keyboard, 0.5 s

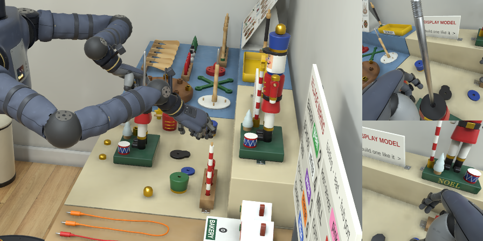R 86 811 1647, 5 88 47, 99 0 -12, 59, tips 15 9 124, 23 83 125, 6 83 126, -10 40 66, -21 39 59. L -85 770 1776, 31 89 -34, -75 1 -66, 47, tips 15 -4 125, 16 -88 126, 6 -44 68, -10 -41 61, -22 -40 55. Base. Camera 953, 2 42 90, 100 -5 0

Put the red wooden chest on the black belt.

L> d11 f27 w88 q7 middle 0 1 5 ring 0 0 4 little -1 -1 0
